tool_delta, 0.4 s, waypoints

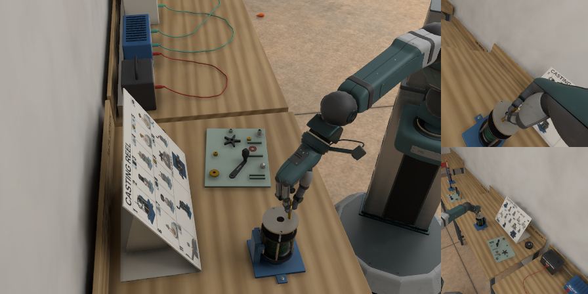R 158 783 690, -1 98 -20, -88 -11 -47, 0, tips 15 38 124, 16 55 126, 7 45 63. Base. Camera 969, 0 66 75, 100 0 0

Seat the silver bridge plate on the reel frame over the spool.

R502499503499501500500t502509497i502491496m500499500 B500500500
